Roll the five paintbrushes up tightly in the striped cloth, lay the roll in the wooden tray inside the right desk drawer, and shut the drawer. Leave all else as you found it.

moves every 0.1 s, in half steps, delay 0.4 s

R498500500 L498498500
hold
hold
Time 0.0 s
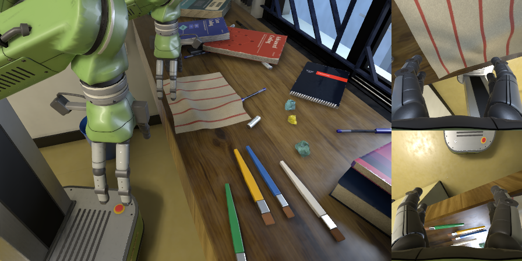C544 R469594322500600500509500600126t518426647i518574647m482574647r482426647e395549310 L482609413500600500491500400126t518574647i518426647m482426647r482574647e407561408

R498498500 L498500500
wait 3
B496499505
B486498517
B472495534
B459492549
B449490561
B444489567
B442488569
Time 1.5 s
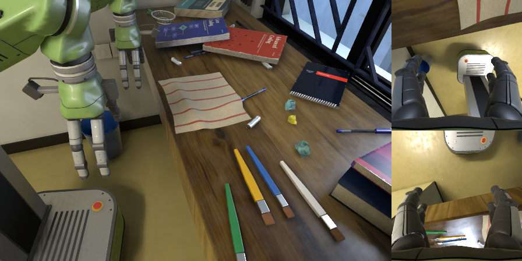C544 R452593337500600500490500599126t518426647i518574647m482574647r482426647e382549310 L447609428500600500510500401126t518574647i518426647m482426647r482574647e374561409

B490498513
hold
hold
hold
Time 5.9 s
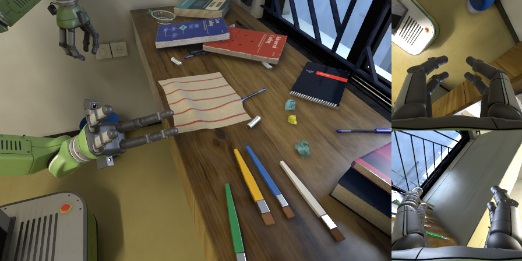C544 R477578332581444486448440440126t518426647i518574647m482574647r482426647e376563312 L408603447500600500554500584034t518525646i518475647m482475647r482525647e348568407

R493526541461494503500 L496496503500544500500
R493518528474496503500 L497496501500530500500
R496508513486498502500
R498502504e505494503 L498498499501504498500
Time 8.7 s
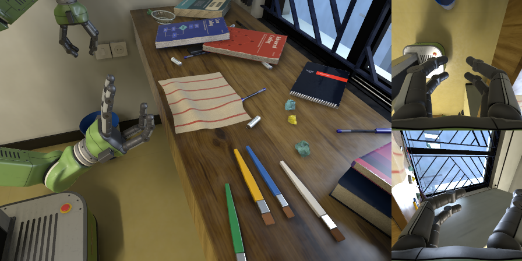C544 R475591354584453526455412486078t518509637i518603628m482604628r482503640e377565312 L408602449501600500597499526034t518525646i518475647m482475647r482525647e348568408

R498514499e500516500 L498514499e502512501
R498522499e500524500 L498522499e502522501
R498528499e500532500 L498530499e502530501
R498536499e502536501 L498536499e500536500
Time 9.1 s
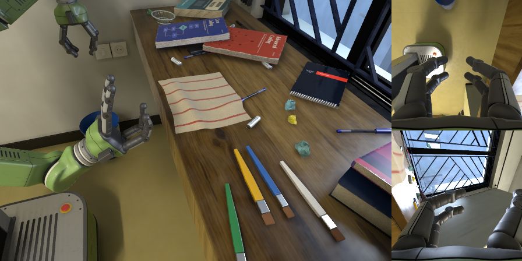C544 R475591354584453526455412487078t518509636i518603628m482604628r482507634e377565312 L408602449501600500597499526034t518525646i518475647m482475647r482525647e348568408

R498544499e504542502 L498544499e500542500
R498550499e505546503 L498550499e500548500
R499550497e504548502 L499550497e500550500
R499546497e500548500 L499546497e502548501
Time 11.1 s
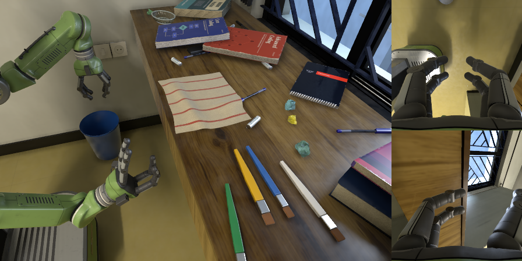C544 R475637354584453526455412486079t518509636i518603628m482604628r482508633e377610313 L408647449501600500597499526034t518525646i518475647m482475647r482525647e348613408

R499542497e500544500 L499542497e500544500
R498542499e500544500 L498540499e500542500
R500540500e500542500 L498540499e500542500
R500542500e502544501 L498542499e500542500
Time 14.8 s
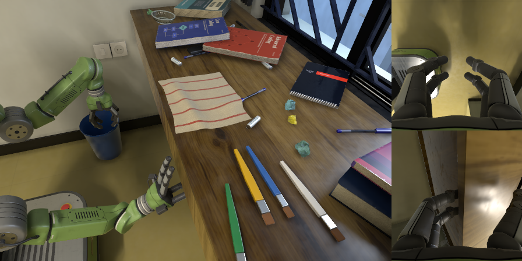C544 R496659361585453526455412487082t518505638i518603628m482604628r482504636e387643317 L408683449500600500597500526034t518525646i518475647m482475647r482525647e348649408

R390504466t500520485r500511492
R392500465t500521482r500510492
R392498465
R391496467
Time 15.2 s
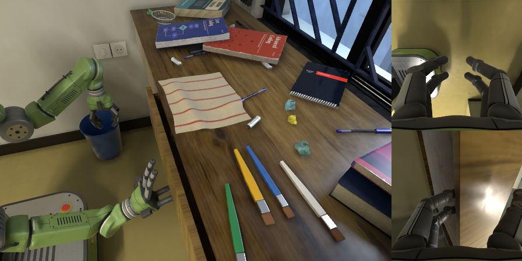C544 R482659356585454526455411487083t518504639i518603628m482604628r482504637e372642309 L408683449500600500597500526034t518525646i518475647m482475647r482525647e348649408

R391498467t500493504
R392498465t500487507
R394498466t500487503e466484423
R398502468t500491500e483496407 Le502498501
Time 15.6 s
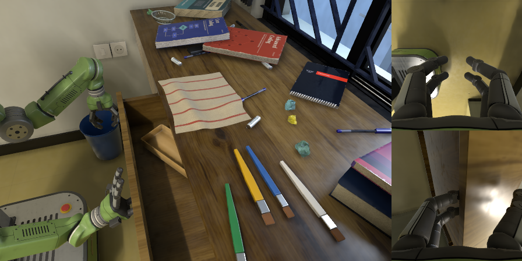C544 R461660350585454526456411487072t518515632i518603628m482604628r482511631e357639299 L408683449500600500597500526034t518525646i518475647m482475647r482525647e348649408

R412506471t500499497
R434506477501500498500t500511492
R462504486
R484504492t500514497
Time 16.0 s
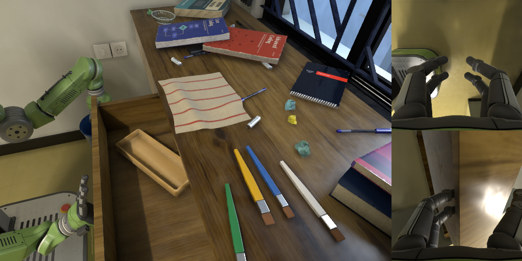C544 R443659345585453526456411486086t518501640i518603628m482604628r482502639e350635289 L408683449501600500597500526034t518525646i518475647m482475647r482525647e348648408

Rt500511500
Rt500510502r500509492
R495502496t500514496
R503514499t500514491
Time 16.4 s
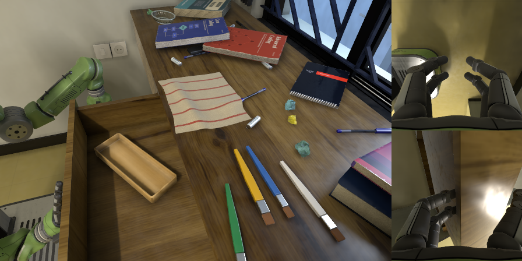C544 R431659341585454526456411486085t518503636i518603628m482604628r482506636e353634276 L408683448500600500597500526034t518525646i518475647m482475647r482525647e348648408

R511528501t500510488
R507548499
R493558497t500489501
R470544492t500488502
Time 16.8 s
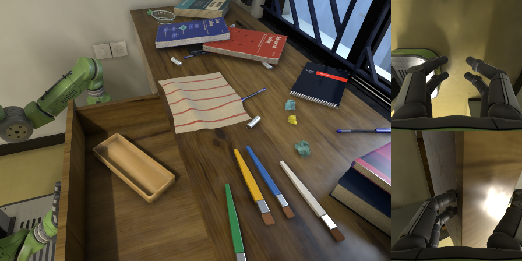C544 R431660341584453526455412486076t518511640i518603628m482604628r482508635e353635277 L408683449500600500597500526034t518525646i518475647m482475647r482525647e348648408

R453520486t500489504
R446508483t500499501
R451504483t500504499
R461504488t500505498
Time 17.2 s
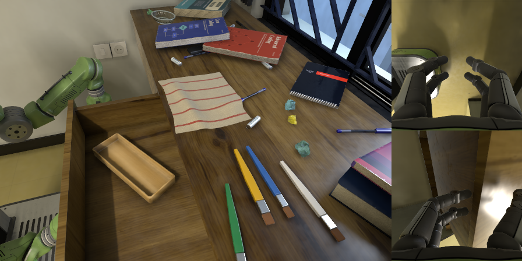C544 R432668341584453526455412486071t518516631i518603628m482604628r482515628e353640281 L407683449501600500597499526034t518525646i518475647m482475647r482525647e348648408

Re555516491
R494500499
hold
hold
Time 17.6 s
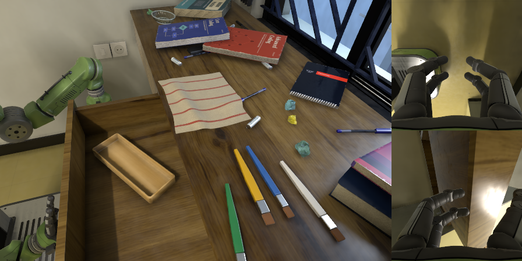C544 R421671338584453526455412486079t518508635i518603628m482604628r482516628e370640274 L407683448501600500597499526034t518525646i518475647m482475647r482525647e348648408

hold
R500494500 L500494500
R498486499t500500499e502488501 L500488500e500486500
R498480499e502478501 L498480499e500478500
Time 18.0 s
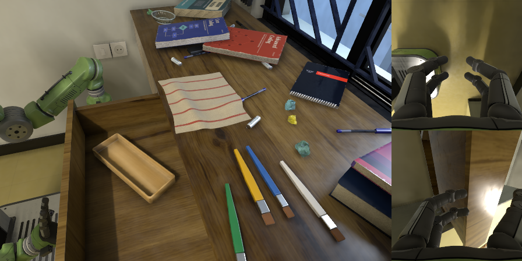C544 R419671337584453526455412486076t518511633i518603628m482604628r482516628e377641274 L407683448501600500597499526034t518525646i518475647m482475647r482525647e348648408

R499474502e501472503 L498472499e500472500
R500466500e500466500 L498466499e500468500
R498458499e501460498 L500458500e502460501
R498454499e502456496 L500452500e502454501
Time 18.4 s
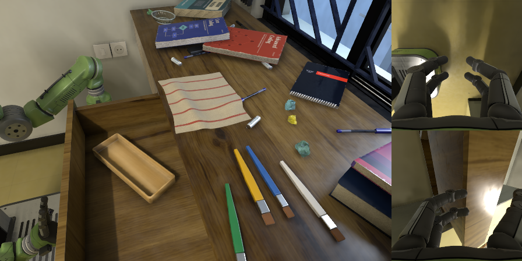C544 R419670337584453526455412486076t518511632i518603628m482604628r482516628e377640274 L408681449500600500597500526034t518525646i518475647m482475647r482525647e348647408

R500448500e500452496 L499448502e502450501
R500448500e500450496 L497448501e500448500
R497452501e501452498 L498450499e500452500
R497452501e502454501 L498452499e500454500
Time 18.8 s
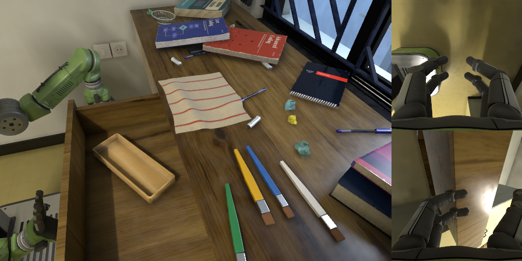C544 R419661337584453526455412486076t518511632i518603628m482604628r482516628e377630274 L408672448501600500597499526034t518525646i518475647m482475647r482525647e348637408

R500454500e500454500 L500456500e500456500
R500456500e498456499 L500458500e500458500
R500456500e500458500 L500456500e500456500
R498456499e500456500 L498454499e500454500
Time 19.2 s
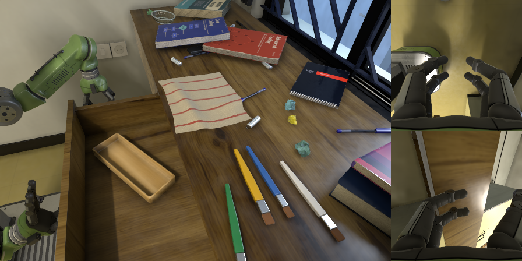C544 R419651337584453526455412486076t518511632i518603628m482604628r482516628e377623273 L407662448501600500597499526034t518525646i518475647m482475647r482525647e348629408

R498454499e502454501 L498454499e500454500
R498454499e500454500 L497454501e500454500
R500456500e499454502 L499456502e500456500
R500456500e500456500 L500456500e500456500
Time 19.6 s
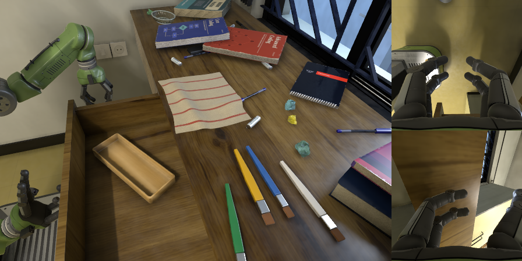C544 R419640337584453526455412486076t518511632i518603628m482604628r482516628e377611273 L408652448501600500597499526034t518525646i518475647m482475647r482525647e348617408

R499456502e500456500 L500456500e500458500
R497454501e501456498 L498454499e500456500
R498456499e502456501 L498456499e500458500
R498456499e500456500 L498456499e500456500
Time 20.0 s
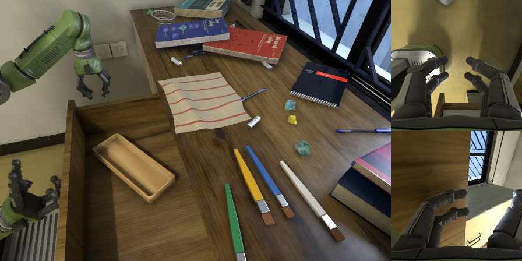C544 R419632337584453526455412486076t518511632i518603628m482604628r482516628e377603273 L408643449501600500597499526034t518525646i518475647m482475647r482525647e348610408

R500458500e500456500 L500456500e500456500
R500456500e500456500 L499456502e500456500
R498454499e500456500 L497454501e500456500
R498454499e501454498 L498454499e500456500
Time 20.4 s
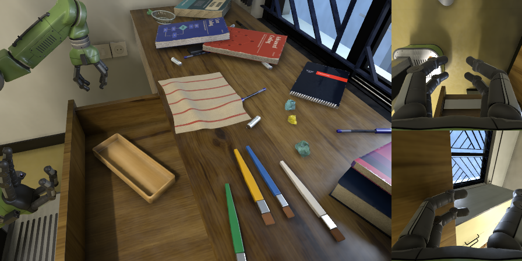C544 R419621337584453526455412486076t518511632i518603628m482604628r482516628e377592273 L408633448501600500597499526034t518525646i518475647m482475647r482525647e348599408

R500458500e500458500 L498458499e500460500
R500458500e500458500 L500458500e500460500
R497458501e502458501 L500458500e500458500
R497458501e502458501 L498458499e500458500
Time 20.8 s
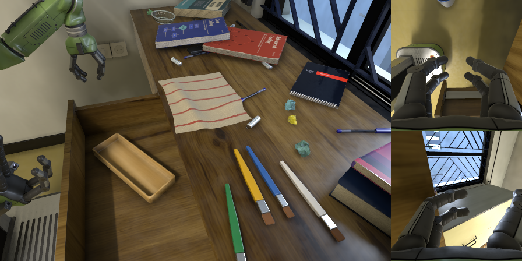C544 R419613337584453526455412486076t518511632i518603628m482604628r482516628e377585273 L407624449501600500597499526034t518525646i518475647m482475647r482525647e348591408

R500458500e500458500 L497458501e500458500
R500456500e498458499 L497456501e500458500
R498458499e500458500 L500458500e500458500
R498458499e502458501 L498458499e500460500
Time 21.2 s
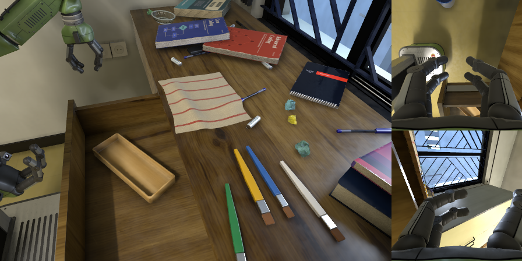C544 R419603337584453526455412486076t518511632i518603628m482604628r482516628e377573273 L408614448501600500597499526034t518525646i518475647m482475647r482525647e348580408

R498458499e502458501 L498458499e500458500
R500458500e500458500 L498458499e500458500
R499460502e499460502 L500460500e502462501
R497466501e500464504 L499466502e500466500
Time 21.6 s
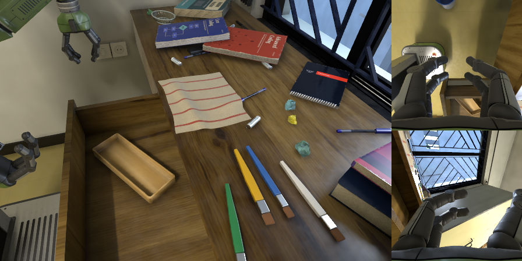C544 R419595337584453526455412486076t518511632i518603628m482604628r482516628e377567273 L408607448501600500597499526034t518525646i518475647m482475647r482525647e348573408

R498474499e501468507 L497474501e499472497
R498482499e500478504 L498482499e499480497
R500490500e499488502 L500488500e501490498
Re501498498
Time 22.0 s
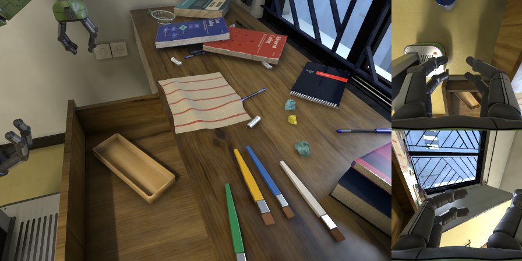C544 R419586337584453526455412486076t518511632i518603628m482604628r482516628e377556274 L408597448501600500597499526034t518525646i518475647m482475647r482525647e348563408

hold
hold
R503502493506510505500t500466515i500466519m500465519r500461519 L509500482500488500500t500506500i500494500m500494500r500506500
R513508482512520512500i500460519m500460519 L517500464500476500500t500511500i500489500m500489500r500511500
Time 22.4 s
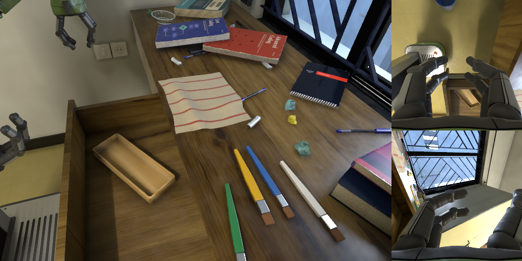C544 R419584337584453526455412486076t518511632i518603628m482604628r482516628e377553275 L408595449500600500597499526034t518525646i518475647m482475647r482525647e348560408

R522516473520530519500t500473510i500465514m500465514e484516510 L525500452500470500500t500515500i500484500m500484500r500516500e495478491
R528520465526540524500t500471503i500480504m500480504e474520512 L528500447500466500500t500517500i500482500m500482500r500518500e495472491
R530522461529546527500t500469500i500487501m500486501 L532500444500462500500t500518500i500481500m500482500r500519500e499476493
R530524461533548529500t500479499i500489500m500488500e481504517 L532500444498462499500t500518500i500482500m500482500r500518500e503482495
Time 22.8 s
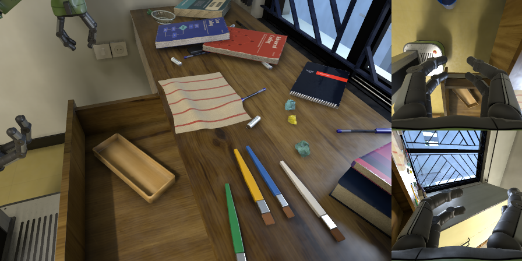C544 R420585336587455520457411485078t518494642i518588639m482587639r482499639e377553275 L409595446500600500595500532040t518528646i518473647m482473647r482527647e348560408

R525526461535548528500t500497498i500489499m500489499e468508529 L531500446499464497500t500518501i500482500m500482500r500518500e504492497
R522526464537548525500t500509499i500489499m500489499e482506518 L529500445500464500500t500513501i500484500m500483500r500516500e509490495
R517522466538548523500t500512500i500488500m500488500 L531500446500462500500t500510499
R511520468538548523500t500512500i500487500m500487500 L532500444498462499500t500506499
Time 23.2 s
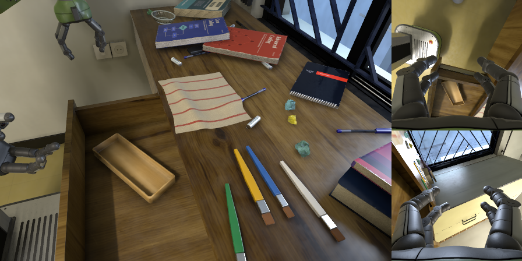C544 R426589327594470486468408479086t518455648i518557647m482557647r482477647e372556278 L415595435500600501584500555083t518550646i518451647m482452647r482549647e348556406

R507516472539548521500t500512500i500488500m500487500 L532500444498462499500
R503510479542546518500t500512500i500488500m500488500 L532500444498464499500t500501500
R502504483543546517500t500505500i500488500m500488500 L531500446501464498500
R501500489542546514500t500504500i500488500m500489500 L529500445501462498500
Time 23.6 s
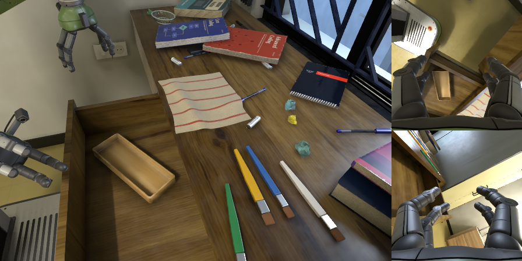C544 R431596318586496449474410464065t518463646i518544646m482543646r482477647e365558284 L422596423500600501565500576118t518567647i518433647m482433647r482567647e350553405

R502496496543546512500t500507498i500491498m500491498r500510497 L530498443498462499500
R503494499544546510500t500502500i500499500m500499500r500499500 L532498444498464499500t500499500
R505494504545546508500t500501500i500497500m500497500r500502500 L531500446498464499500
R508494511546546507500t500508498i500485496m500486496r500511496 L531500446498462499500
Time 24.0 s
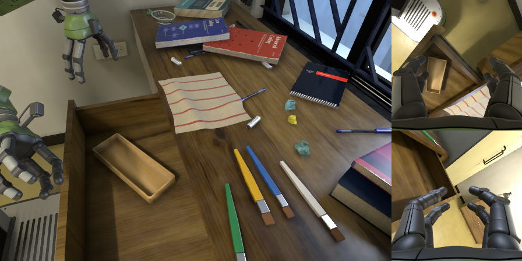C544 R431599313563525427470420447039t518475646i518529646m482528646r482477647e362559291 L429596411500600501543499591121t518569646i518432647m482432647r482568647e354551404

R513494515547544505500t500499501i500499501m500500501r500497501 L530500443498462499500
R516494517545544504500t500497501m500503501 L530500443500462500500
R522496519546544502500 L530500443500464500500
R527496522547544500500m500503501 L529498445499464497500
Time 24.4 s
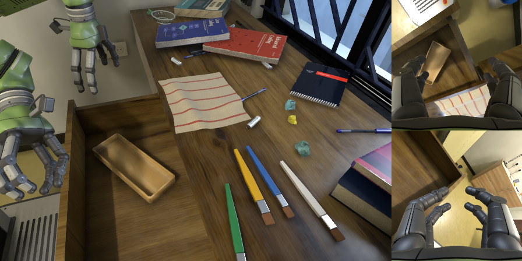C544 R431599313534554423455437436029t518478646i518523646m482523646r482480646e363558300 L436596400500600500516500599120t518568646i518432647m482432647r482568647e360548402

R534494521548544497500i500501500 L525498454499468497500
R541492520547544494500 L519500465498476499500
R547490518548542492500 L510500480500486500500
R552490516546542491500
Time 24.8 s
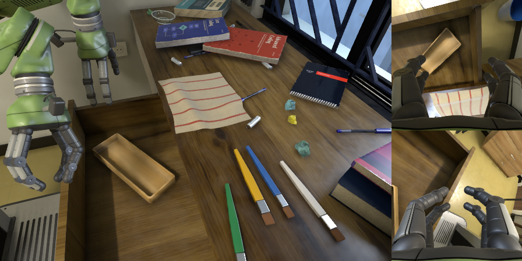C544 R436599318507581442433461437030t518477646i518523647m482522646r482477647e370556309 L444597386500600501485499599120t518568646i518432647m482432647r482568647e368544398

R552490512545538491500
R551488509542534491500
R539490506533528492500
R528492502523520493500 L498498499
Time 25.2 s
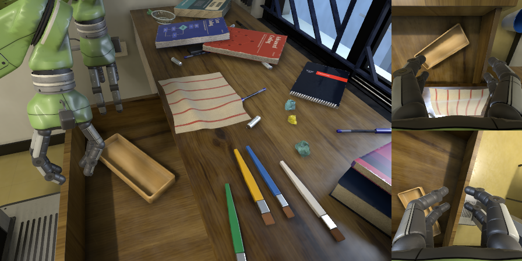C544 R444598323498595469416482450030t518477646i518523647m482523647r482477647e376557311 L446597381499600501473499596120t518568646i518432647m482432647r482568647e372543396

R513496502
hold
R497498501
hold
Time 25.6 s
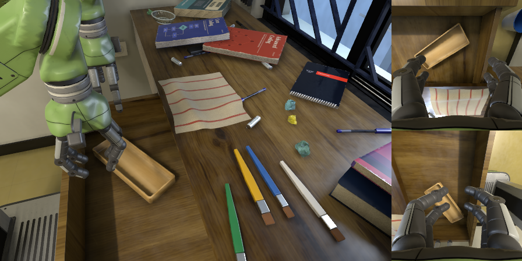C544 R454597325499600497405498468030t518477646i518523647m482523647r482477647e384560311 L447597381500600500473499596120t518568646i518432647m482432647r482568647e371543396

hold
hold
R497500501
hold
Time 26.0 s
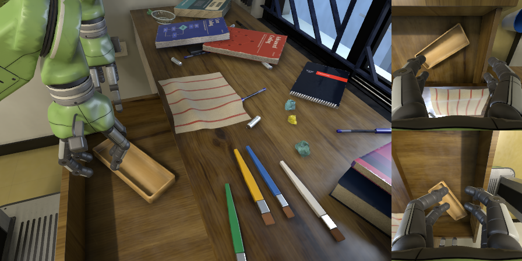C544 R456596325500600500404500470030t518477646i518523647m482523647r482477647e385561311 L446597381500600500473499596120t518568646i518432647m482432647r482568647e371543396

R497500501
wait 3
B503500500
R497498501 B510501500
B519503500
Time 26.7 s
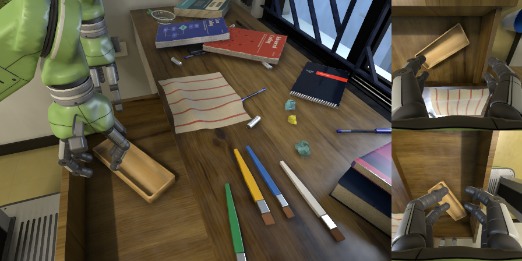C544 R455597326500600499405500470030t518477646i518523647m482523647r482477647e385561311 L446597381500600500473499596120t518568646i518432647m482432647r482568647e371543396

B529505500
B538507501
B545508501
B550508501
B553509501
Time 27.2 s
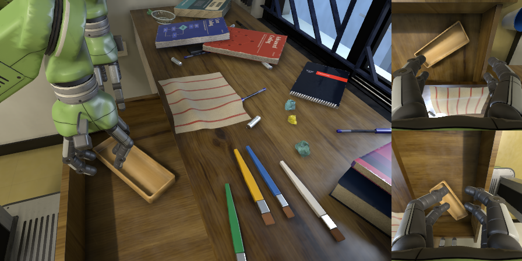C544 R458596327500600500405500470030t518477646i518523647m482523647r482477647e389561313 L449596382500600501473499596120t518568646i518432647m482432647r482568647e375543398

B554509501
B553509500
B551508500
B547508501
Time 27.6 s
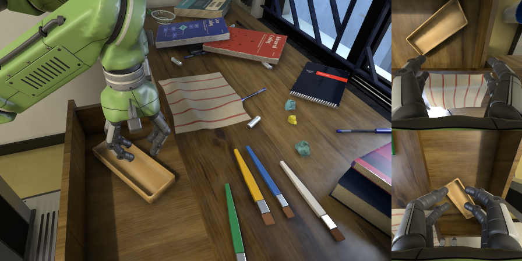C544 R476596336500600499405500470030t518477646i518523647m482523647r482477647e405561321 L466597391500600500473500596120t518568646i518432647m482432647r482568647e392543406

B541507501
B533505501
B523504500
B513502500
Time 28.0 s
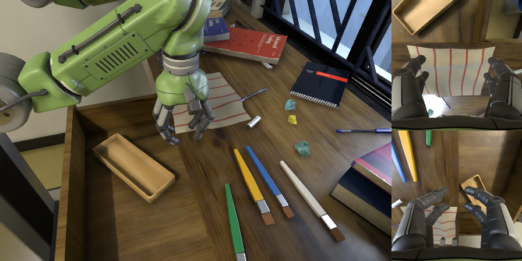C544 R496597346500600499405500470030t518477646i518523647m482523647r482477647e426561332 L487597402500600500473500596120t518568646i518432647m482432647r482568647e412543416

hold
hold
hold
hold
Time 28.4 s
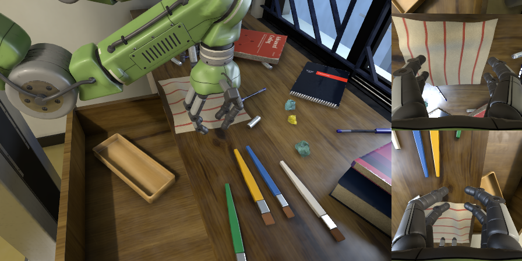C544 R511597354499600499405499470030t518477646i518523647m482523647r482477647e440561339 L501597409499600500473500596120t518568646i518432647m482432647r482568647e426543424

hold
hold
hold
hold
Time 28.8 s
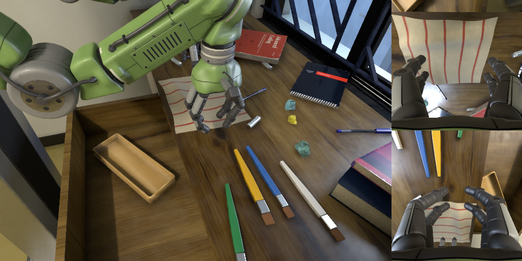C544 R510596353500600500405500470030t518477646i518523647m482523647r482477647e440561339 L500596409500600501473499596120t518568646i518432647m482432647r482568647e426543423

hold
L500522500
L505550503
L507566504
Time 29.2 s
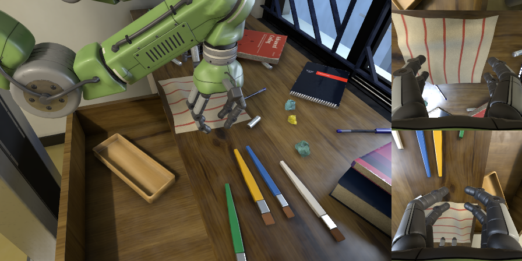C544 R511597354500600499405499470030t518477646i518523647m482523647r482477647e440561339 L501597409499600500473499596120t518568646i518432647m482432647r482568647e426543424

L505566503499502497500
L502556501
L498538499
L498518499
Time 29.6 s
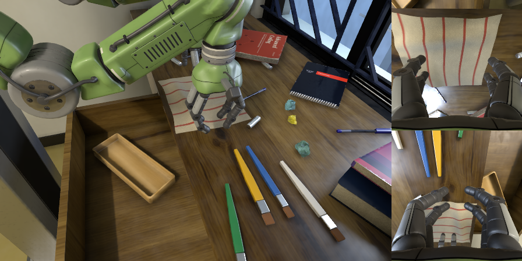C544 R510596354500600499405500470030t518477646i518523647m482523647r482477647e440561339 L502602409499600501473499596120t518568646i518432647m482432647r482568647e427545423

L497506501
hold
hold
L506502510i500499499m500500499r500501499
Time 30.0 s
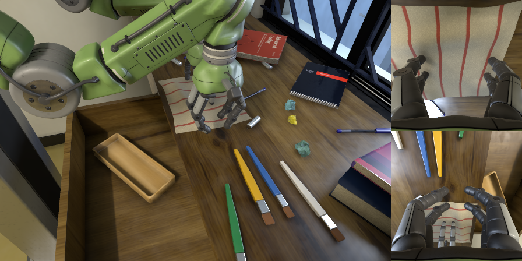C544 R510597354500600499405500470030t518477646i518523647m482523647r482477647e440561339 L503614409500600500474500596120t518568646i518432647m482432647r482568647e427549424

L518502518
L526502524
R498500504 L530502526m500501500
R490504520500498500500 L531500527
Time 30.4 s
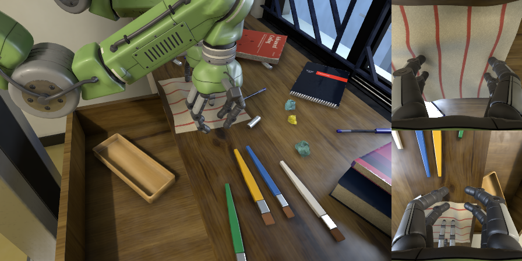C544 R510596354500600499405500470030t518477646i518523647m482523647r482477647e440561339 L503614409501600500474500597120t518568646i518432647m482432647r482568647e427549424

R482508540 L531500527
R474512563500496500500e485498508 L531500527i500501501m500501501e518498504
R466516579500494500500e482494509 L531500528r500499501e532494507
R461518588501492498500e484494510 L529500528
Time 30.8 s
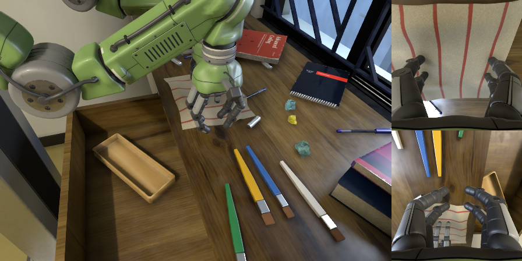C544 R510597354500600499405500470030t518477646i518523647m482523647r482477647e440562339 L509615414500600500474500597120t519568646i518431646m482431646r482568646e433548425

R460520590503494499500e491502513 L529500528
R461520588502494501500 L530500526
R465518581502494501500 L527500522
R473512565 L516500512
